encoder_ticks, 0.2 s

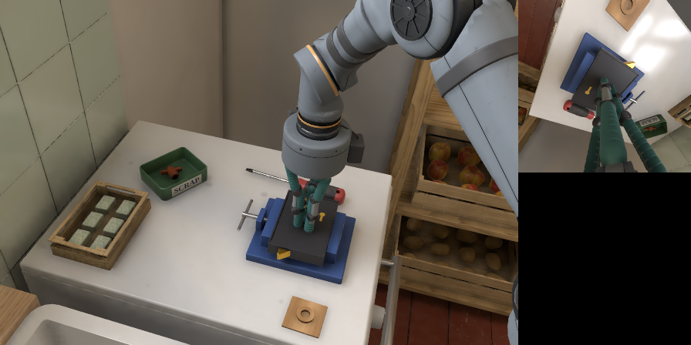R joints 38 9 50 91 -12 45 137, 469 -399 68, -1 0 -100, 25 97 0, 8. Torso joints 840. Camera 395 221 714, 19 -73 -66, -96 -28 4
2475,2149,2621,3082,1907,2563,3605,8,840

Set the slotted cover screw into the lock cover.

2440,2196,2623,3078,1908,2567,3813,5,840
